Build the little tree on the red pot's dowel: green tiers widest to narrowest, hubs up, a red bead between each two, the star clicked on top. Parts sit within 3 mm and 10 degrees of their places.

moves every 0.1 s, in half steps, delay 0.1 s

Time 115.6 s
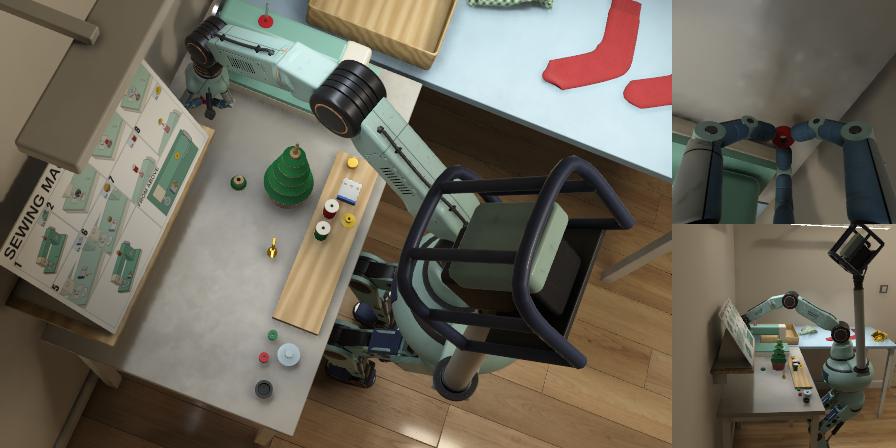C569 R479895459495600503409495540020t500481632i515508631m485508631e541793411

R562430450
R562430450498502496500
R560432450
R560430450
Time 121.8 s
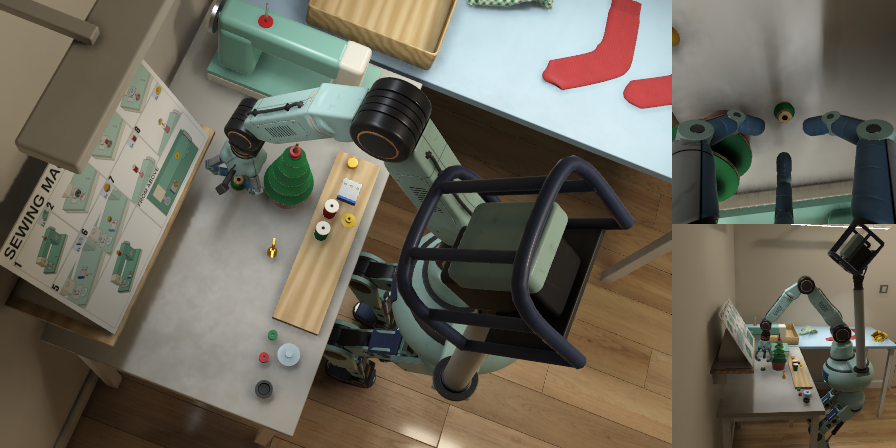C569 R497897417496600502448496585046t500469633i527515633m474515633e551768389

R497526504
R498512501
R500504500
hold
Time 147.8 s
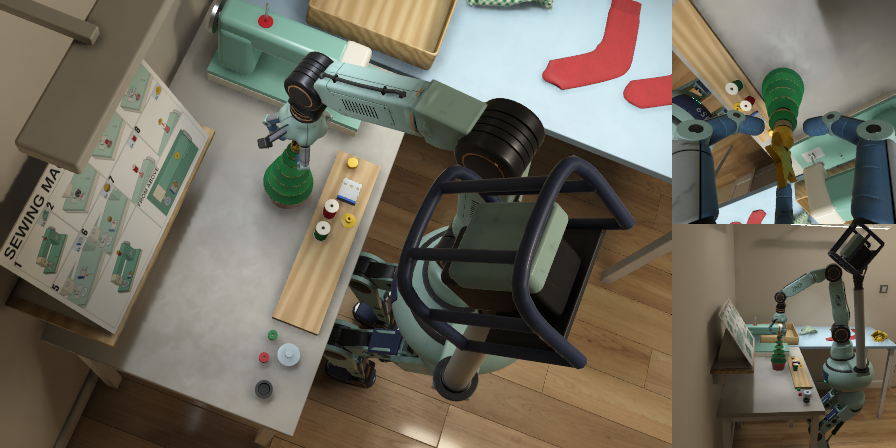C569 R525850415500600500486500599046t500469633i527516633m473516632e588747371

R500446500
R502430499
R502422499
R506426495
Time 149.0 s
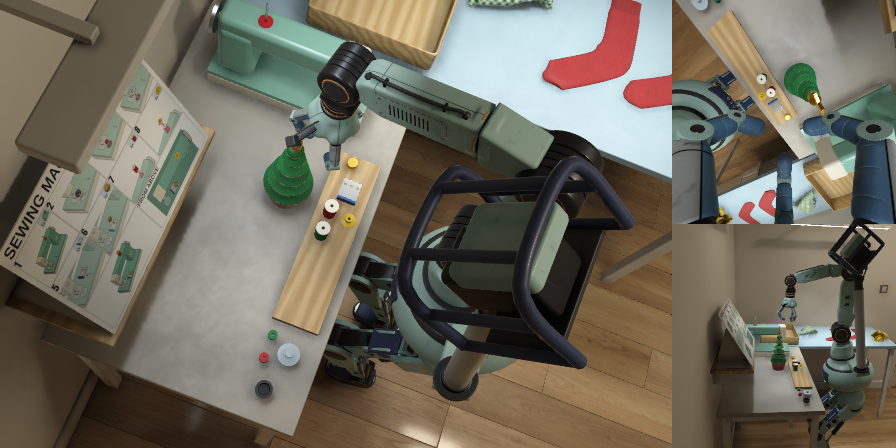C569 R535825404500600500486500599046t500469632i527516633m473516633e608745359

R500500500
hold
hold
hold
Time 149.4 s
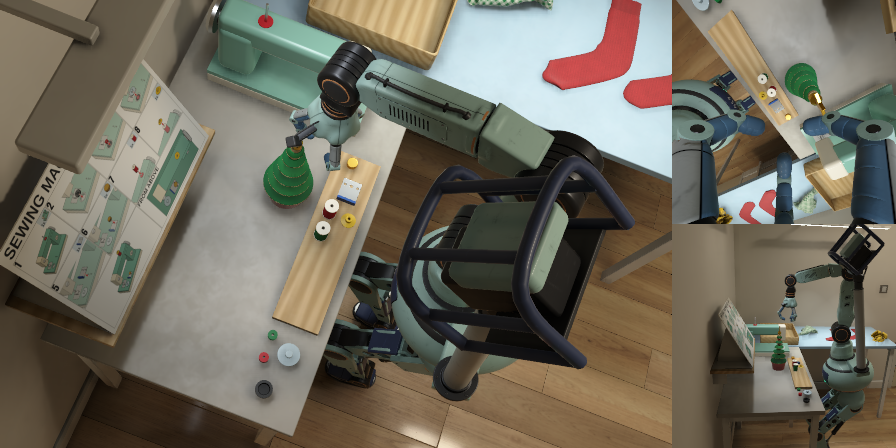C569 R535825404500600500486500599046t500469632i527516633m473516633e608745359

hold
hold
hold
hold
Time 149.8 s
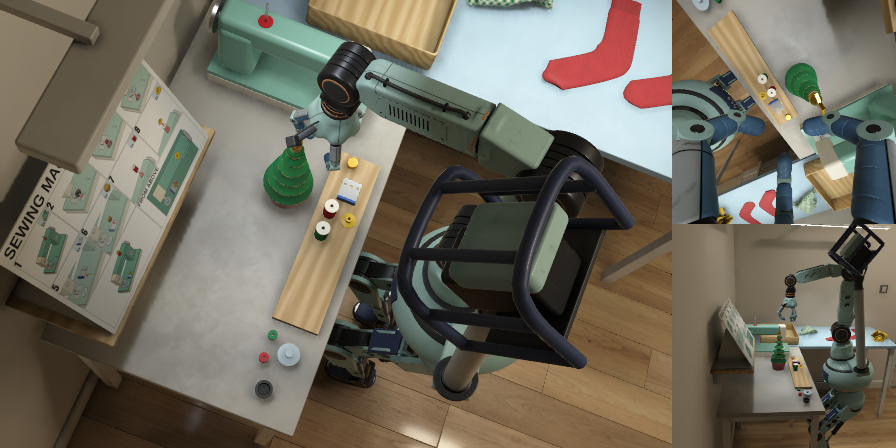C569 R535825404500600500486500599046t500469632i527516633m473516633e608745359

done
